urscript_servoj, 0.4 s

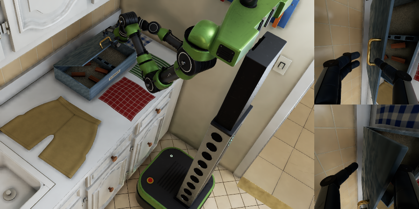R joints -5 10 90 42 -18 139, 730 -121 244, 70 21 -68, -65 -20 -73, 40, tips 0 -29 145, 12 30 147, -12 28 146. L joints -20 25 98 -3 -113 18, 678 43 310, 76 -2 -64, -64 1 -77, 33, tips 0 26 145, 12 -24 147, -12 -23 147. Torso joints 815. Base. Camera -259 1169 1539, 28 -58 -77, -79 -59 15
servoj([-0.0864, 0.1802, 1.5784, 0.7285, -0.3177, 2.4294]) # right
rq_move(173) # right
set_thumb([0.000, -0.029, 0.145]) # right
set_index([0.012, 0.030, 0.147]) # right
set_middle([-0.012, 0.028, 0.146]) # right
servoj([-0.3509, 0.4354, 1.7026, -0.0511, -1.9690, 0.3066]) # left
rq_move(189) # left
set_thumb([0.000, 0.026, 0.145]) # left
set_index([0.012, -0.024, 0.147]) # left
set_middle([-0.012, -0.023, 0.147]) # left
set_torso([0.815])
set_base([0.000, 0.000, 0.0000])

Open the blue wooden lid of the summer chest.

servoj([-0.0866, 0.1807, 1.5785, 0.7274, -0.3175, 2.4293]) # right
rq_move(178) # right
set_index([0.012, 0.025, 0.146]) # right
servoj([-0.2954, 0.2322, 1.9728, -0.0348, -1.9202, 0.1394]) # left
rq_move(170) # left
set_thumb([0.000, 0.030, 0.146]) # left
set_index([0.012, -0.028, 0.147]) # left
set_middle([-0.012, -0.029, 0.147]) # left
